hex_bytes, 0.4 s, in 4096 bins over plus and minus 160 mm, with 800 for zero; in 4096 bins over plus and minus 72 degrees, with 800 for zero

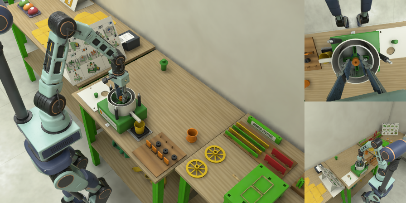R -173 1325 1301, 1 100 1, -74 0 67, 33. Base. Camera 2264, 0 72 69, 100 0 0

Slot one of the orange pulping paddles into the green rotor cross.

81376D5937FE7FF7A2C22800800800
